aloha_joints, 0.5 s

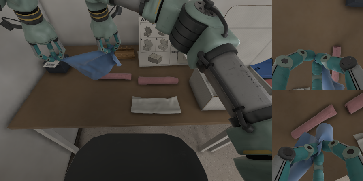R joints 103 -8 -80 62 120 -119 -96, 579 117 253, 33 0 -95, -85 -43 -29, 6, tips 0 -5 145, 11 8 147, -11 8 147. L joints 112 51 -93 101 -133 128 32, 513 330 254, 17 16 -97, 85 47 23, 5, tips 0 4 144, 11 -7 147, -11 -8 148. Torso joints 304. Base. Head 0 50. Camera 104 3 534, 64 0 -77, 0 -100 0
[1.959, 0.893, -1.616, 1.763, -2.326, 2.233, 0.559, 0.03, 0.000, 0.004, 0.144, 0.011, -0.007, 0.147, -0.011, -0.008, 0.148, 1.801, -0.145, -1.403, 1.088, 2.093, -2.074, -1.668, 0.04, 0.000, -0.005, 0.145, 0.011, 0.008, 0.147, -0.011, 0.008, 0.147, 0.304, 0.000, 0.000, 0.000, 0.001, 0.873]

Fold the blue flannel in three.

[1.916, 0.897, -1.643, 1.780, -2.377, 2.208, 0.608, 0.00, 0.000, 0.001, 0.142, 0.010, -0.006, 0.146, -0.010, -0.005, 0.147, 1.739, -0.180, -1.397, 1.047, 1.950, -2.012, -1.765, 0.00, 0.000, -0.001, 0.143, 0.010, 0.006, 0.147, -0.011, 0.007, 0.147, 0.304, 0.000, 0.000, 0.000, 0.001, 0.873]
